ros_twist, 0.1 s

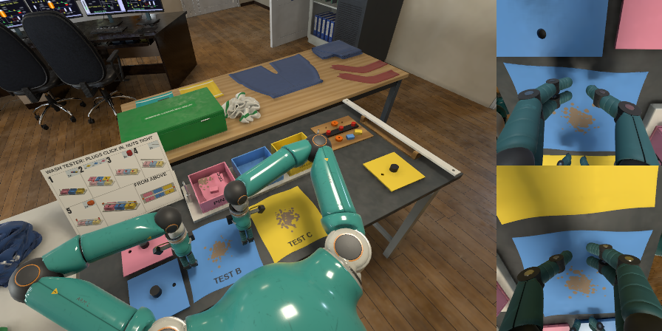R 361 -46 44, -1 0 -100, -100 6 1, 20, tips 0 -19 146, 12 18 147, -12 18 147. L 369 154 41, 0 0 -100, 100 -5 0, 20, tips 0 19 145, 12 -18 147, -12 -18 146. Base. Camera -85 67 850, 66 -24 -71, -42 -90 -9

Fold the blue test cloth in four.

right_twist: {linear: {x: -0.010, y: -0.002, z: -0.025}, angular: {x: 0.00, y: 0.00, z: 0.00}}
right_gripper: {position: 0.021}
right_thumb: {thumb_x: 0.000, thumb_y: 0.000, thumb_z: 0.000}
right_index: {index_x: 0.000, index_y: 0.000, index_z: 0.000}
right_middle: {middle_x: 0.000, middle_y: 0.000, middle_z: 0.000}
left_twist: {linear: {x: 0.000, y: -0.001, z: -0.009}, angular: {x: 0.00, y: 0.00, z: 0.00}}
left_gripper: {position: 0.020}
left_thumb: {thumb_x: 0.000, thumb_y: 0.000, thumb_z: 0.000}
left_index: {index_x: 0.000, index_y: 0.000, index_z: 0.000}
left_middle: {middle_x: 0.000, middle_y: 0.000, middle_z: 0.000}
cmd_vel: {linear: {x: 0.000, y: 0.000}, angular: {z: 0.00}}
